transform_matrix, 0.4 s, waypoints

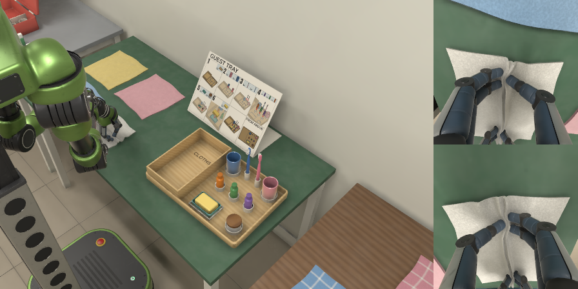R 382 202 17, -1 0 -100, -100 -1 1, 4, tips 0 -9 143, 12 12 145, -12 12 145. L 380 371 18, 1 0 -100, 100 1 1, 4, tips 0 9 143, 12 -12 145, -12 -12 145. Base. Camera -197 -1043 1312, 49 49 -72, 72 -70 0
right matrix: 0.009 -1.000 -0.005 0.382 -1.000 -0.009 0.000 0.202 0.000 0.005 -1.000 0.017; gripper: 0.004; thumb: 0.000 -0.009 0.143; index: 0.012 0.012 0.145; middle: -0.012 0.012 0.145
left matrix: -0.014 1.000 0.005 0.380 1.000 0.014 0.001 0.371 0.001 0.005 -1.000 0.018; gripper: 0.004; thumb: 0.000 0.009 0.143; index: 0.012 -0.012 0.145; middle: -0.012 -0.012 0.145
base: 0.000 0.000 0.000

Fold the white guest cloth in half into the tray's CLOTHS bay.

right matrix: 0.009 -1.000 -0.003 0.383 -1.000 -0.009 -0.002 0.201 0.002 0.003 -1.000 0.023; gripper: 0.000; thumb: 0.000 0.000 0.139; index: 0.012 0.003 0.142; middle: -0.012 0.002 0.142
left matrix: -0.007 1.000 -0.003 0.382 1.000 0.007 0.002 0.371 0.002 -0.003 -1.000 0.024; gripper: 0.000; thumb: 0.000 -0.001 0.138; index: 0.012 -0.002 0.141; middle: -0.012 -0.003 0.142
